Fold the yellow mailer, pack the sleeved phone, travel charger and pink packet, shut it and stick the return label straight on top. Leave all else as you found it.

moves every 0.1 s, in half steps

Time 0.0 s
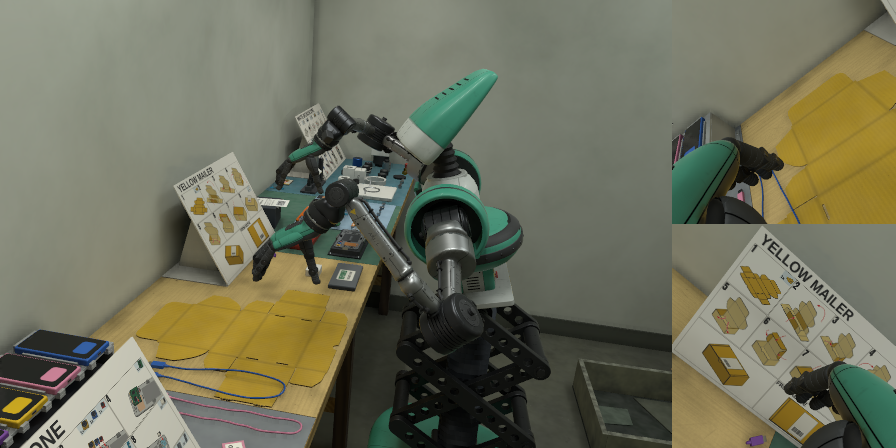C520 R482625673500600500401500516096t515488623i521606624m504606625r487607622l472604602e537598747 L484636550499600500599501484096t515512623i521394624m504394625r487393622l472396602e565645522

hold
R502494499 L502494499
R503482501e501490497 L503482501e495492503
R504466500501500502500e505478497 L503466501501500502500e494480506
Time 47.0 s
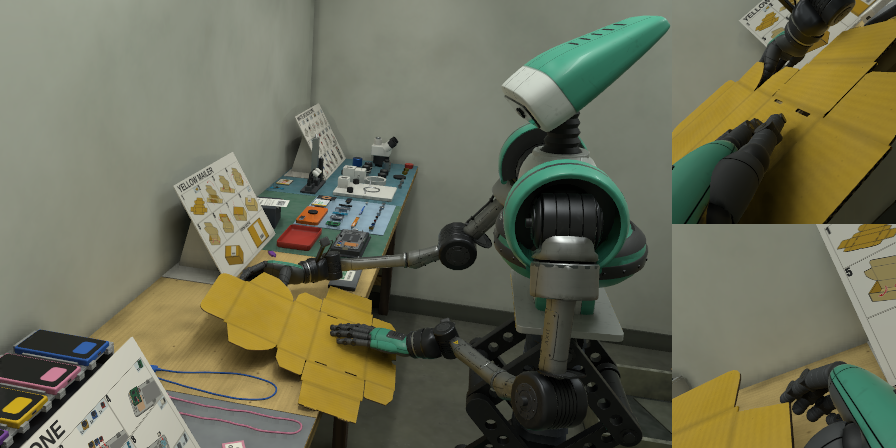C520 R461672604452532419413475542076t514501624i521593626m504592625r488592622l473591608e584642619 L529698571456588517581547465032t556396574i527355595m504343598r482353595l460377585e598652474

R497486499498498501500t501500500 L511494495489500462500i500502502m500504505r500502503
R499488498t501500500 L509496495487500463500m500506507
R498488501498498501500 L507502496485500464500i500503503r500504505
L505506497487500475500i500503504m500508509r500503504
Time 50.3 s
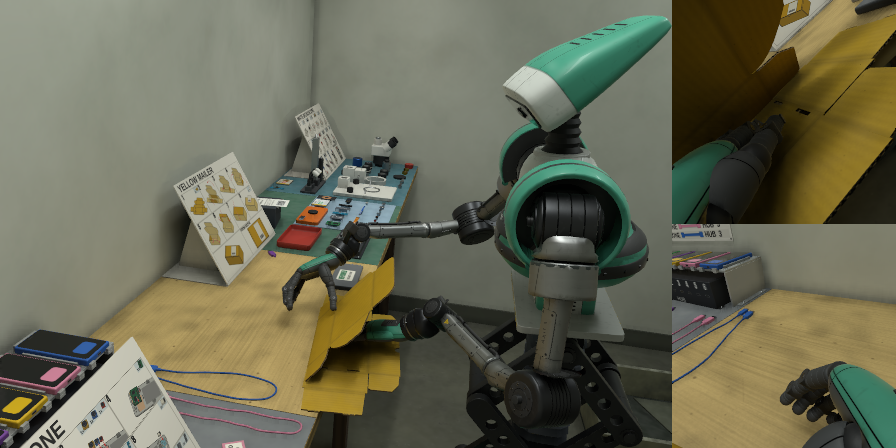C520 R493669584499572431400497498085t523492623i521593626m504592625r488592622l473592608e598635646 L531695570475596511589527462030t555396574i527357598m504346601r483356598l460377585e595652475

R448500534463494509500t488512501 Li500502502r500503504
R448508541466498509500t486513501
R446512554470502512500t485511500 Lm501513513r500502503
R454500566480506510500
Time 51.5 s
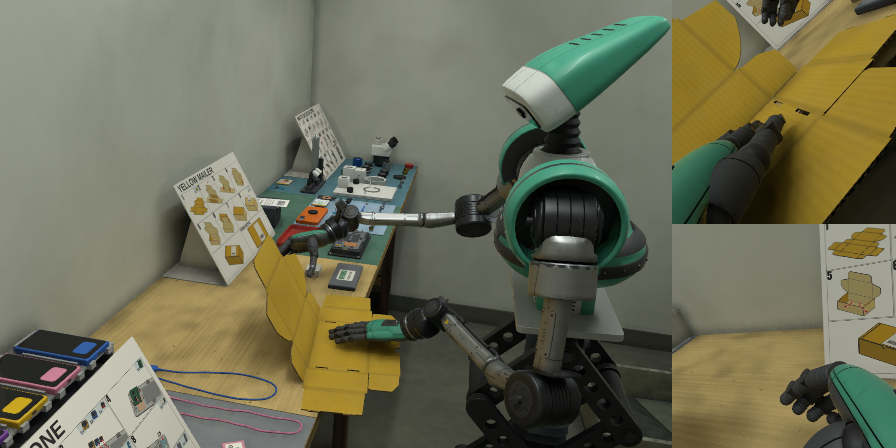C520 R481665626478562425403490520076t515501625i521593626m504592625r488592622l473593608e599631650 L531695570475596511589527462030t555396574i527357597m504346601r482356598l460377585e596652475

Li500503503
R497502499 Li500503504r500501501
R505500504502502499500t500496500i500504500m500505500r500505500l500505498 L503516498i500501501
R535496516510512494500t500490500i500510500m500510500r500510500l500507497 L503506498
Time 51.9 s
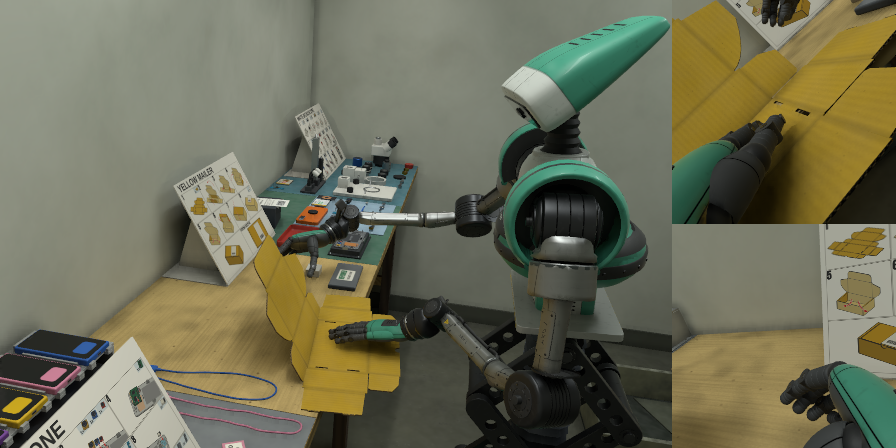C520 R481666626478562425403491520078t515500625i521593626m504593625r488593622l473593608e599631650 L531695570475596511589527462030t555396574i527357598m504346602r482356598l460377585e596652475

R571490527520520487500t500487499m500513500r500511500l500508496 L503496498m502514513
R589486530525524487500i500508499r500508500l499508496 L503486498
R588484526525524487500r500505500 L503480498i500500499r500499499
R573488516525522487500i500503499 L501478497i500499499m502510509
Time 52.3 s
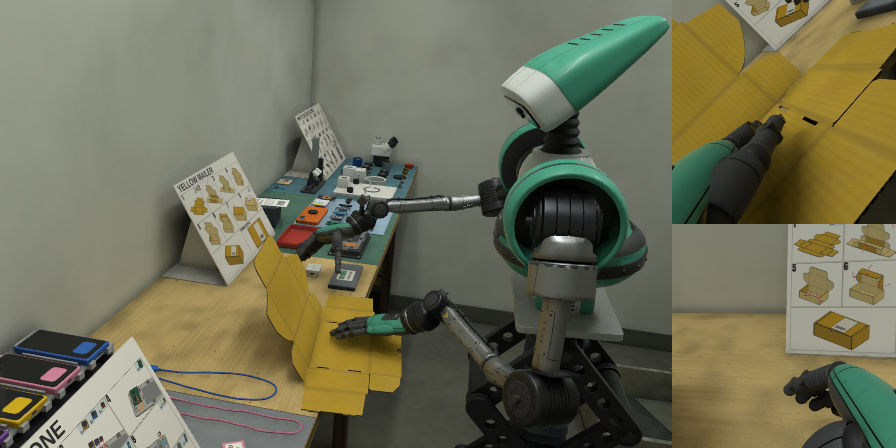C520 R499663633473577442407494536096t515488623i521605624m504606626r487606622l472603603e617621663 L532691570478597510589524461025t555396574i527358598m506355610r482356598l460377585e595652475

R556490510524516490500l500502499 L501478497m501507505
R540494501521496496500 L502478496499500498500i500499499m500503502
R533496492518476503500 L504476495501500502500m499494494
R528498481518466506500 L506478491503502505500m498489491
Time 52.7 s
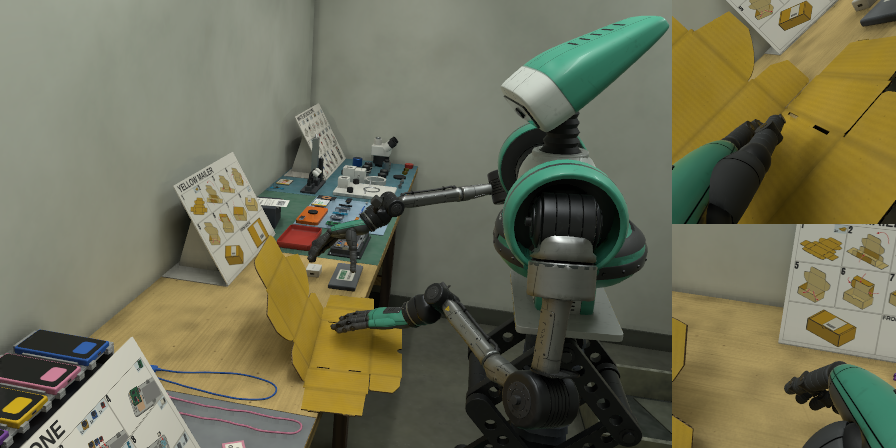C520 R506663633475584452406491533096t515488623i521606624m504606626r487607622l472604602e624614667 L532687569479597509589523461024t555396574i527357597m506359613r482355598l460377585e595652474

R524498474516464507500 L508478490506506510500m498488489e501490471
R519498470516464507500 L512480488507508512500e501488464
R514498470518466506500 L513480487507506512500
R513500471518466506500 L512482485507506512500
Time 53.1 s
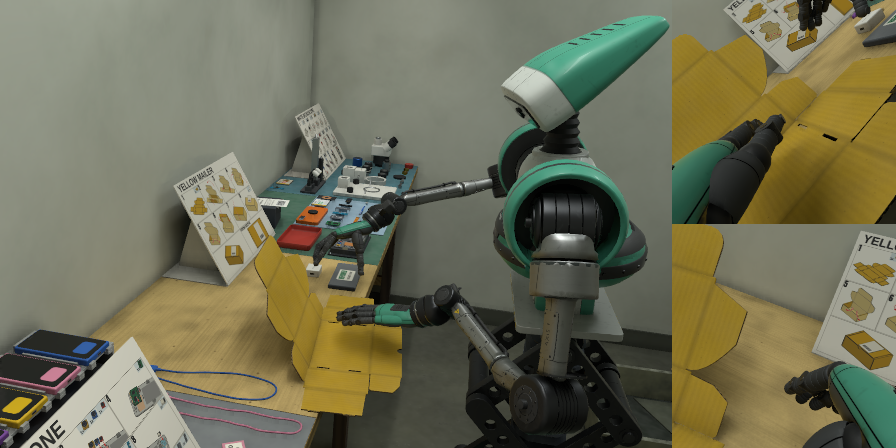C520 R511663627483589459401483505096t515488623i521606624m504606626r487607622l472604602e624610669 L534682566471594515585533459030t555396574i527357597m504347602r482355598l460377585e596650468

R513500471516466507500 L514482484507506512500
R513500471516464507500 L514482484508508514500
R513500471516464507500 L515482486508508514500
R513500471516466507500 L514484484507506512500
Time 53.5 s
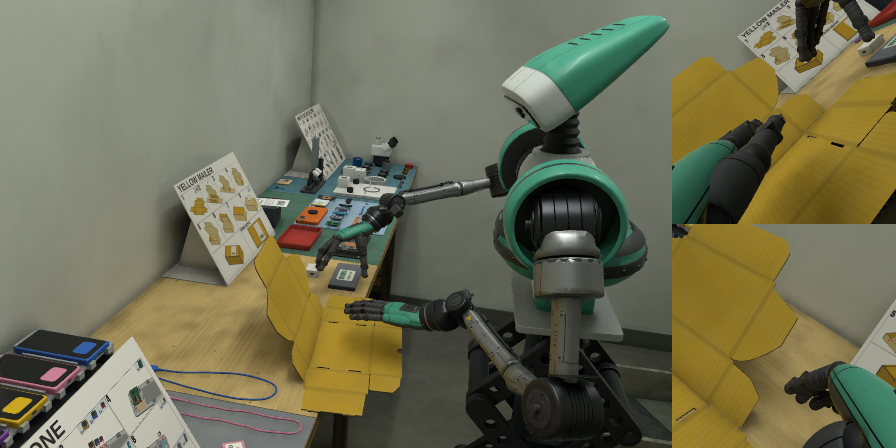C520 R514663621488593466405480478096t515488623i521606624m504606626r487607622l472604602e622610669 L537678564463590522579543456030t555396574i527357597m504347602r482355598l460377585e599647461

R514500470516466507500 L515484486507506512500
R514500470518466506500 L512484485507506512500
R513500471518464506500 L514484484507508512500
R513500471518464506500 L514484484507508512500
